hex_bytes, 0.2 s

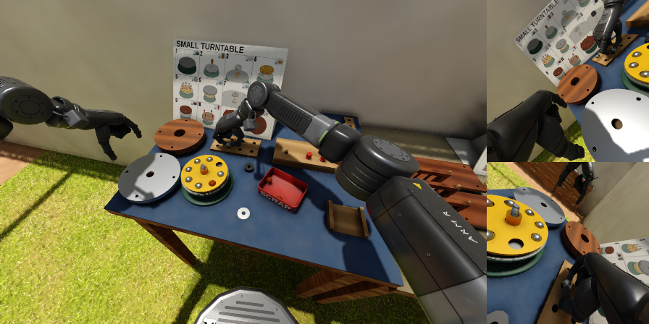R -58 441 459, -3 100 1, -97 -3 23, 5, tips 18 31 107, 18 60 108, 7 43 68, -9 40 61, -20 40 55. L -350 362 382, 0 100 0, -39 0 -92, 56, tips 15 2 125, 15 -95 125, 7 -43 75, -10 -41 66, -21 -39 60. Base. Head 6 40. Camera 464, -1 76 65, 100 1 0

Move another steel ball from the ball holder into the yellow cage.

8758047597FD7EC7C8F9D80080080080080080080080D7FA7F480C7F27F48077F48008008008008008006A0800800800800800800800800800800800800800800800800800800800800
